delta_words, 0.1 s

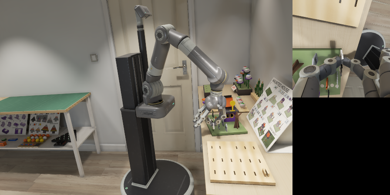R 318 557 1115, -7 99 12, -99 -8 8, 0, tips 0 -11 175, 30 103 173, 0 11 178, -30 99 174. Base. Camera 649, -4 31 95, 99 12 0

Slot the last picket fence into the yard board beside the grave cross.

R right 9 down 14 away 28 tipaway 1 ccw 1t500512494i500505497m500480490r500496502 B500500500
